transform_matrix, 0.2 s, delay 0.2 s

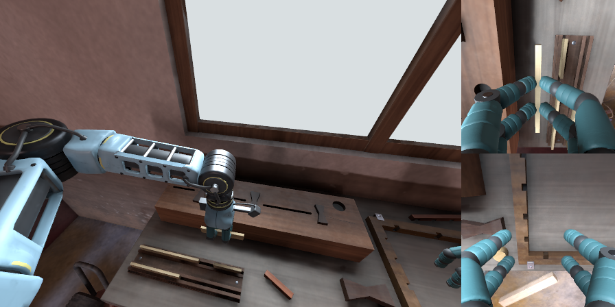R 359 -450 159, 0 0 -100, 1 -100 0, 60, tips 19 -38 131, 19 38 131, -19 38 131, -19 -38 131. L 362 89 133, -1 0 -100, -100 -2 1, 1, tips 19 8 130, 19 -9 131, -19 -9 130, -19 8 131. Base. Head 12 39. Camera 137 16 591, 76 16 -63, 21 -98 0
right matrix: 1.000 0.009 0.001 0.359 0.009 -1.000 0.005 -0.450 0.001 -0.005 -1.000 0.159; gripper: 0.060; thumb: 0.019 -0.038 0.131; index: 0.019 0.038 0.131; middle: -0.019 0.038 0.131; ring: -0.019 -0.038 0.131
left matrix: 0.019 -1.000 -0.007 0.362 -1.000 -0.019 -0.002 0.089 0.002 0.007 -1.000 0.133; gripper: 0.001; thumb: 0.019 0.008 0.130; index: 0.019 -0.009 0.131; middle: -0.019 -0.009 0.130; ring: -0.019 0.008 0.131
base: 0.000 0.000 0.000
head: 0.209 0.677

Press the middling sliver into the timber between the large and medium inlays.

right middle: -0.019 0.039 0.130
left matrix: 0.000 -1.000 0.001 0.469 -1.000 0.000 0.000 0.098 0.000 -0.001 -1.000 0.141; gripper: 0.000; thumb: 0.019 -0.001 0.126; index: 0.019 0.006 0.124; middle: -0.019 0.005 0.123; ring: -0.019 -0.007 0.123
